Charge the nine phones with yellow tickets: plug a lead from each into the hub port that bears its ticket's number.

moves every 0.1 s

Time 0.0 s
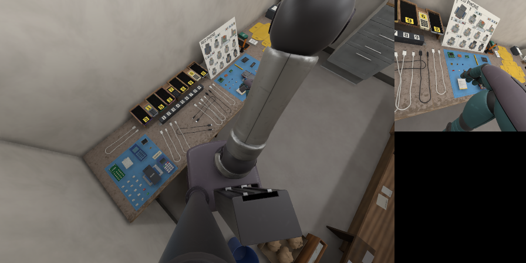C569 R566657369500600500487500599096t515488623i521606624m504606625r487607622l472604602e541531309

R500499499
Rm500498500
Ri498500500m500481499r500489501l500498501
Ri496500500m500456485r500458494l502476507
Ri495500500m502446462r502437467l506446496
Rm502461457r503451448l507440468
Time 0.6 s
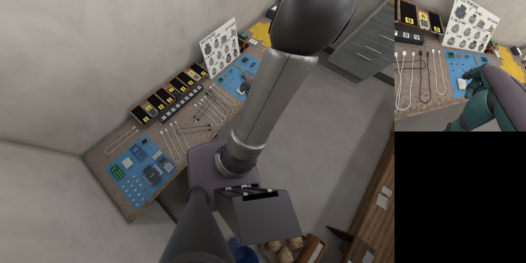C569 R566657369500600500487500599075t515488623i517605624m505552598r489548601l476560605e541531308

Ri498500500m502484471l505464455
Rl501490466
Rm500499494l500501485
Rm500500495r500500498l500501496
Rr500501496l500501497 B500499504
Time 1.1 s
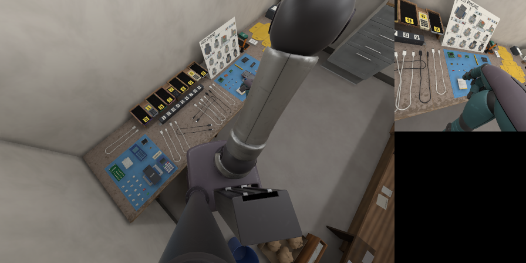C569 R566657369500600500487500599072t515488623i515606624m506543576r490539570l479539561e541531308

Rr500501496 B499495513
Rr500500498 B498491525
Rr500500499 B497486538
B496482550
R501500499 B495478559
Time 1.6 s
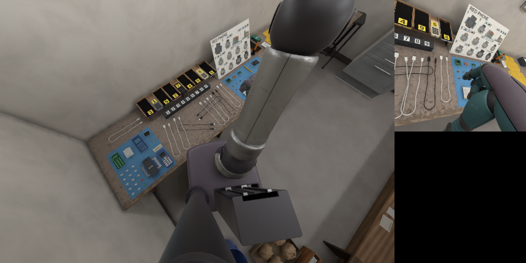C569 R566657369500600500487500599072t515488623i515606624m506544574r490540566l478539559e541531308

B495475566
B495473572
B496472576
B496472578
B495472577
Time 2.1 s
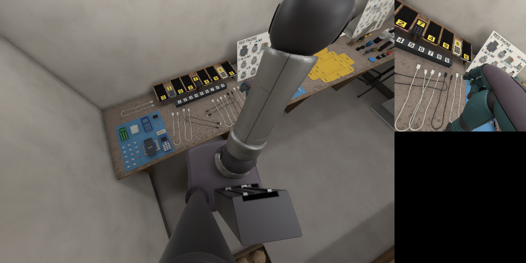C569 R566657369500600500487500599072t515488623i515606624m506544574r490540566l478539559e541531309

B495473573
B495475567
B496479559
B497482550
B497486540
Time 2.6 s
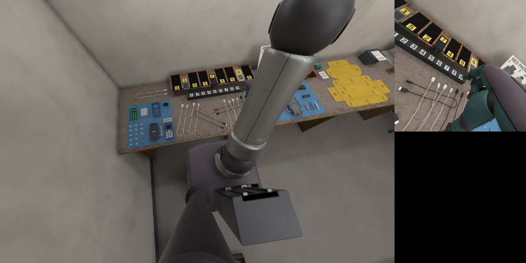C569 R566657369500600500487500599072t515488623i515606624m506544574r490540566l478539559e540531309

B498490528
B499495515
hold
hold
hold
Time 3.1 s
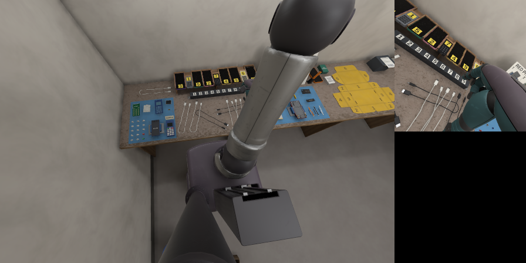C569 R566657369500600500487500599072t515488623i515606624m506544574r490540566l478539559e541531308

hold
hold
R500501499
R500506499e500507500
R500514499e500514500
R500522499e500523501
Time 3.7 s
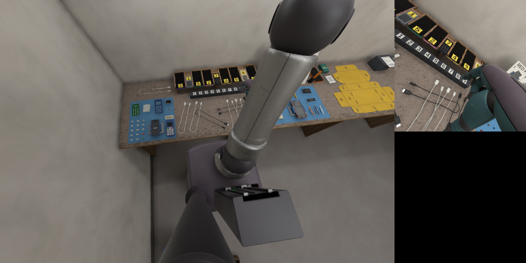C569 R566658369500600500487500599072t515488623i515606624m506544574r490540566l478539559e541530309

R500530499e501528504
R500532499e501530504
R500532499e502530503
R500529499e501529501
R500527498e500528500
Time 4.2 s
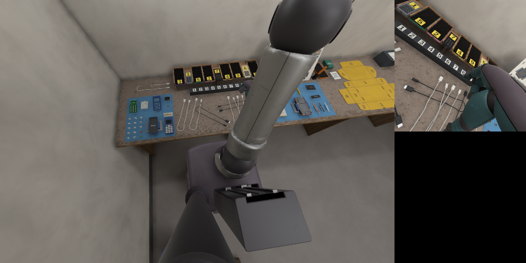C569 R566659369500600500487500599072t515488623i515606624m506544574r490540566l478539559e541532310

R500526498e500527499
R500525499e500527499
R501526499e500527499
R501527499e500528500
R501527499e500528500
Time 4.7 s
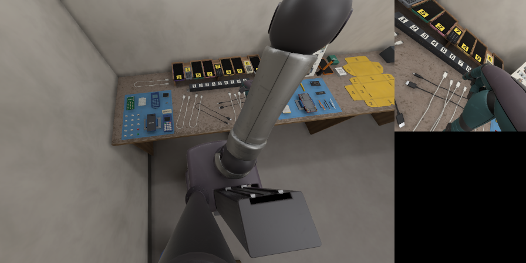C569 R566659369500600500487500599072t515488623i515606624m506544574r490540566l478539559e541531310

R500525499e499527498
R500519499e498523494
hold
hold
hold
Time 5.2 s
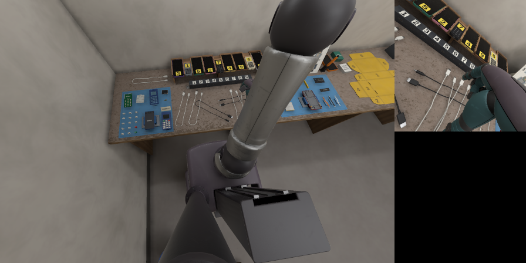C569 R566657369500600500487500599072t515488623i515606624m506544574r490540566l478539559e541531308

hold
R500501503500506500500t500505501i500495501
R499500507500514500500t500512502i500489502
R498500513500523500500t500514501i500486500
R497500517500530500500t500511498i500487494
R496500520500535500500t500510492i500488488
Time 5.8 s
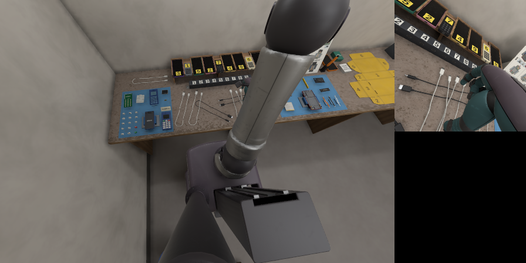C569 R566657373500600500508500600048t515503624i515589624m506544574r490540566l478539559e538531309

R496500521500539500500t500512484i500489484
R496500522500540500500t501510485i501490489
R496499523500541500500t501511490i501490495
R496498523500541500500t501511496i501491499
R496498524501541499500t501506499
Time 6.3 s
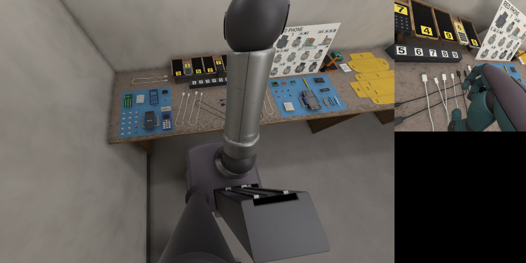C569 R565658382499600499560501580021t517521607i517571608m506544574r490540566l478539559e520535315

R496498524501541499500e453525520
R496499524501541499500
R497499524500541499500
R497503523500540500500t499500499i500498499
R497519522500534500500t500505498i501494497m500500498r500501498l501500498
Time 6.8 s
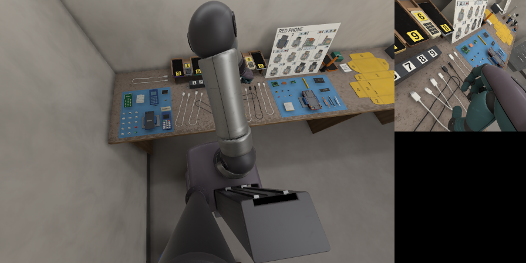C569 R563657392500600500594500535018t517523607i517568608m506544574r490540566l478539559e505545324

R497538520500527500500t499501499i500498499m501500500r500501500l501500500
R498555517500516500500t500505499i500496499m500500498r500500498l500500499
R498564514500508500500t500500501i499503502m500500501r500500501l500500501
R499561510
R500554507
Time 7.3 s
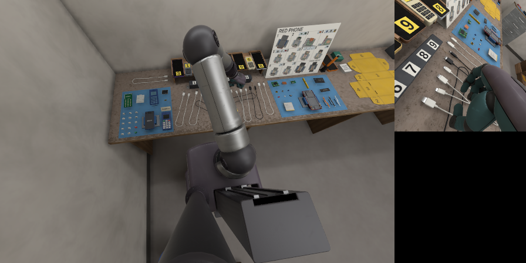C569 R562677399500600500599500511013t517527606i517566608m506543574r490540566l479539559e501564338

R500542505
R500531503i500501500
R500518502
hold
hold
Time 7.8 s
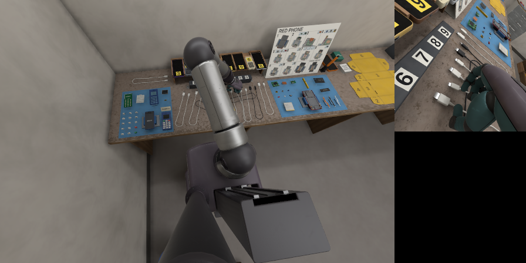C569 R562690401500600500599500511015t517526606i517568608m506543574r490540566l479539559e500574344

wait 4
R502499499
hold
hold
R499510502
R496520505
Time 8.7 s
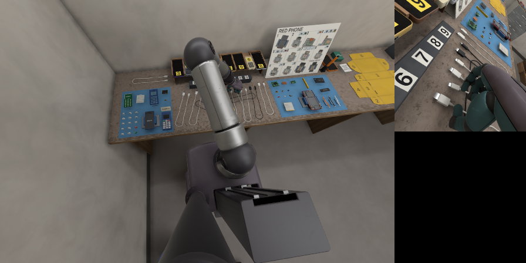C569 R562690401500600500599500511015t517526606i517568608m506543574r490540566l479539559e500575344

R496525506
R498522504
R499514502
R499508500
R495507500
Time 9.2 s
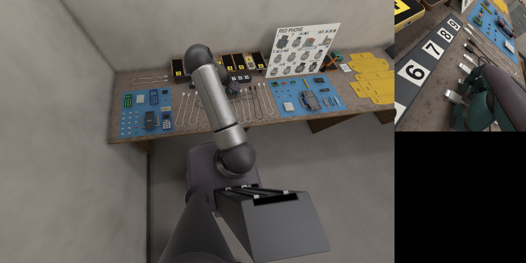C569 R561697403501600500599499511014t517526606i517568607m506543574r490540566l479539559e499581347

R492508500
R492511500
R495513499t500505500i500497501
hold
Ri500497501
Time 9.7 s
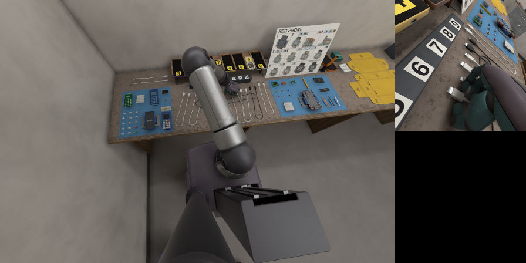C568 R560698404502600501599497511011t517529606i517568607m506543574r490540566l479539559e497583347

Ri500497501
hold
Rt500501500
Rt501498500i500500501
Rt501502498i501496499m500500498r500500498l500500499
Rt501507496i501491498m500500497r500500497l500500497
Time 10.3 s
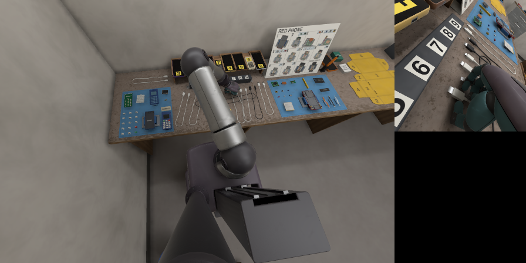C568 R560698404503600501599497511010t518531606i517569606m506543573r490540566l479539559e497584347

Rt501510495i502488497m500500497l501500497
Rt501507497m500500497r500500497l501501497
Rt500503499m500500497r500500497l501501498
Rt500503499i501491499m500500497r500500497l500500498
Ri501490499m500500497r500500497l500500498
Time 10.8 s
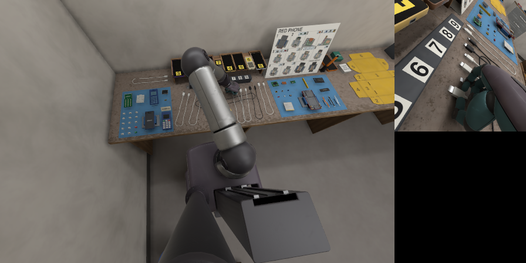C568 R560698404503600501599497511002t518538603i518566605m506544568r490540560l479540554e497584347

Rt500504498m500500497l500500498
Ri502489498m500500497r500501497l500501498
Rt501505498m500500497l500501498
Rm500501498
Rr499501499l500501499
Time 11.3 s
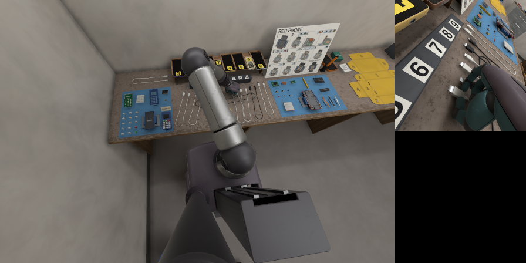C568 R560698404503600501599497511002t518538603i518566605m506544564r491541557l479541552e497584347

R496509499m500501499
R497505499r499501499
R498496499i502488497r500501499
R499484499e511480497
R495472499t500507496
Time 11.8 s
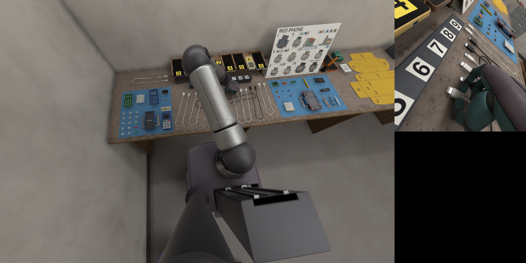C569 R559696403501600500599499511003t519536605i518563607m506545563r490543556l478542551e498581346

R485461499t500510495i502490496
R470464499501500501500
R455476502i501489496
R446489504502500500500
R443497506502499500500
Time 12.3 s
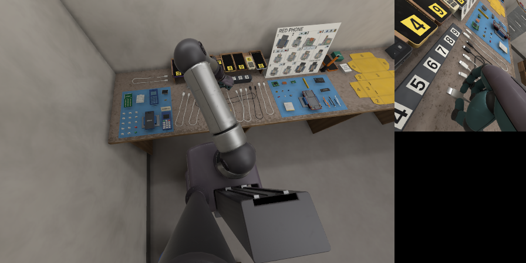C569 R545685404500600502599500511003t518536605i518563608m506545563r490543556l478542551e493572339

R450505507
R462513509
R476518510501500501500
R488518509
R496513507
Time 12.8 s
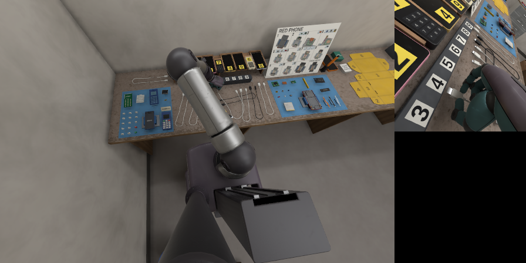C569 R532690408500600503599500512003t518536605i518563608m506545563r490543556l478542551e486578338

hold
R501503501t501511494i502489494
hold
hold
hold
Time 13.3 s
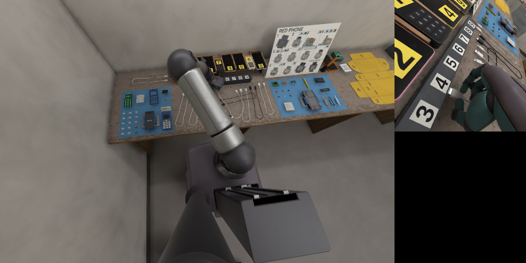C569 R532691409500600503599500512003t518536605i518563608m506545563r490543556l478542551e487579339

R498501502502502498500
R495502505503503496500
R495502506503503496500
R497501506502502497500
R499500506
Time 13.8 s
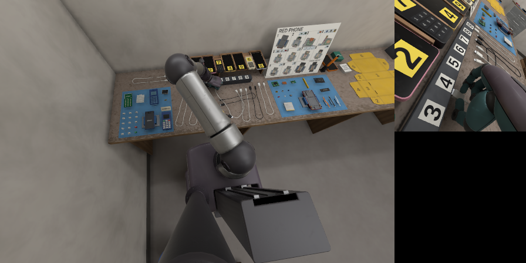C569 R530692411504600506600496508003t518536605i518563608m506545563r490543556l478542551e484583338

R500499504
R500499503
R500499502501500499500
R500500504501500498500
R500500505
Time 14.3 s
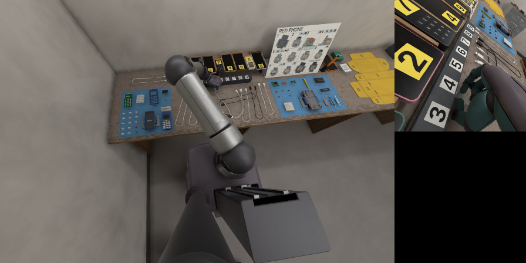C569 R530692412506600507599494508003t518536605i518563608m506545563r490543556l478542551e483584338

R499500506500500498500
R499499507500500498500
hold
R500500503
hold
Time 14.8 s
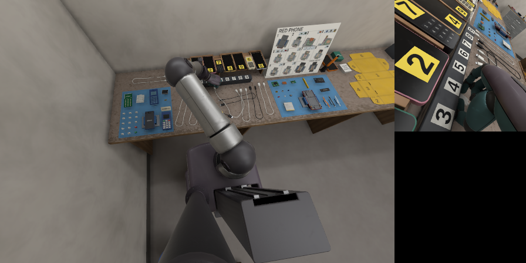C569 R530692414508599507599492508003t517536605i518563608m506545563r490543556l478542551e483587339

hold
hold
hold
hold
hold
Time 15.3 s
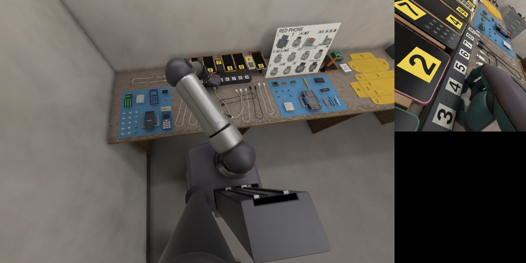C569 R530692415508599507599492508003t517536605i518563608m506545563r490543556l478542551e483587339

hold
R501500498
R502499496
R502499492
R502499489
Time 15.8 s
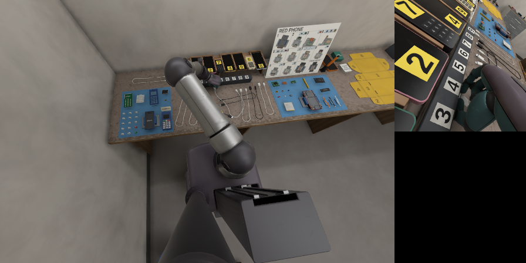C569 R530692413508599507599492508003t518536605i518563608m506545563r490543556l478542551e483586339

R502500490
hold
hold
hold
Rt502510495
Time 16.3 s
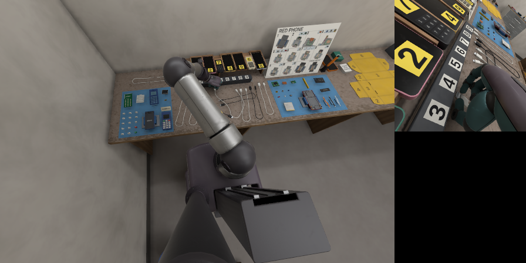C569 R530692411508599507599492508003t518536605i518563608m506545563r490543556l478542551e482585338

hold
R502500497499501501500
R502503495497502503500t501512494i502489494
R503506492496503505500
R503507491495504507500
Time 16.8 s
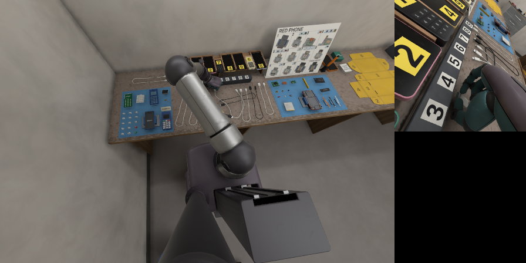C569 R530694410505600504600495506003t519536606i518563607m506545563r490543556l478542551e484585339

R503507492495504506500
R502506494
Rt500506497i501494497
R501502498t500500499i500499500
Rt500498500i500502500
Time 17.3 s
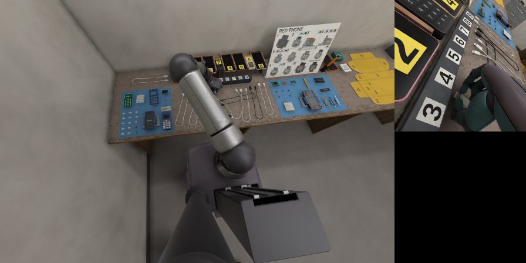C569 R530696408500600500600500503003t519536606i518563607m506545563r490543556l478542551e487584341

Rt500495500i499505500
Rt499492501i499506500m500499503r500499502l500499501
Rt499493501i500503500m500499507r500497503l500499503
Rt499495500i500501500m500498507r500498506l500499503
Rt499498499m500500506r500499504l501498506
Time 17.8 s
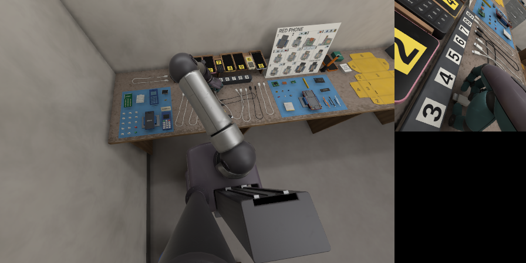C569 R530696408500600500600500503014t518527607i517568607m506543570r490540561l478540554e487584341

Rm500500505r500500503
Rt499499500r500500502l500500503
Rr500500502l500500502
Rr500500502
R501500498r500500502
R501500495r500500502
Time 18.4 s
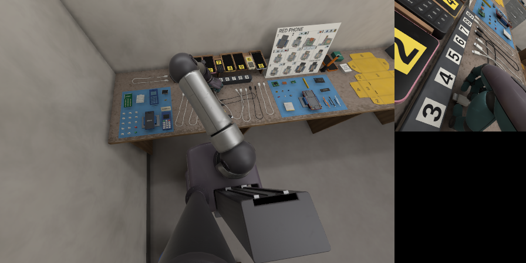C569 R530696408500600500600500503015t517526606i517568607m506543574r490540565l478539559e487584341

R502500492
R502500490
R502500491
R501500494
hold
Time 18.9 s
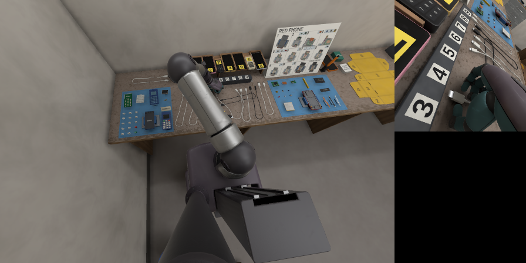C569 R531696405500600500600500503015t517526606i517568607m506543574r490540566l479539559e486583340

hold
hold
R502501498500496501500
R503504497500493501500
R504506497500493500500
R503507498
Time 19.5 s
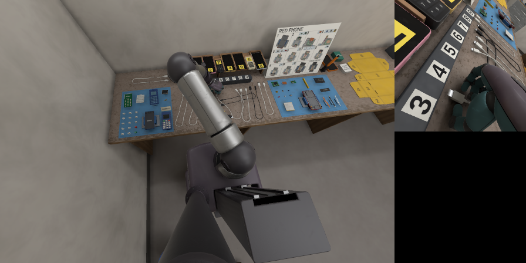C569 R531697404500600500600500508015t517526606i517568607m506543574r490540566l479539559e486583339

hold
hold
hold
Rt500505500i500496501
hold
Ri500496501
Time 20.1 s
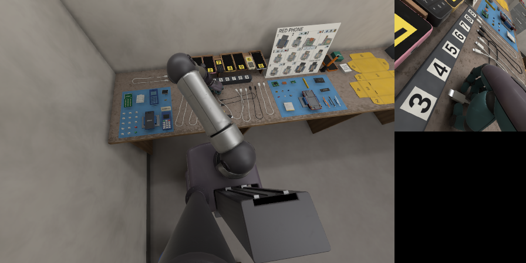C569 R532698405500600500599500510012t517528606i517566607m506543574r490540566l479539559e485583340

Ri500496500
Rt500501500i500496500
Rt500502501i500496501
Rt500503501i500496501
Rt500503500i500496501
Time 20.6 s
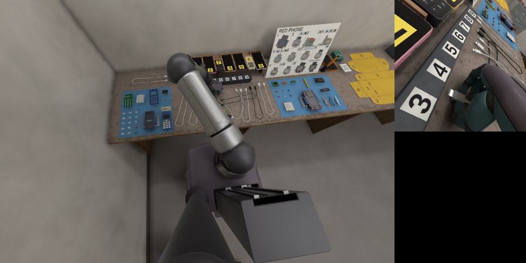C569 R532698405501600500599499510005t517532607i518561608m506543574r490540566l479539559e485583340

Rt501501499i501498499
Rt501506497i501494497m500500498r500501498l500500498
Rt502510494i502490494m500500497r500500497l501500497
Rt501511495m500500497r500500497
Rt501512495i502488495m500500497r500500497l501501497
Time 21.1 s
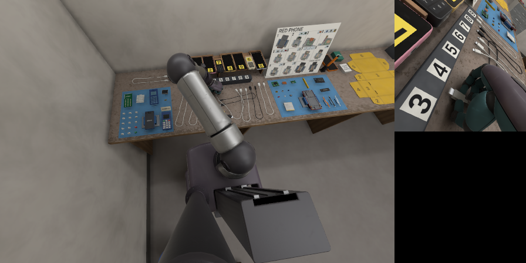C569 R532698405501600500599499510003t518534605i518560607m506543571r490540563l479539557e485583339

R500502499500500501500t500510496m500500497r500500497
Rm500500497r500500497l500500498
Ri502488494m500500497r500500497l500500498
hold
Rm500500497r500501498l500501498
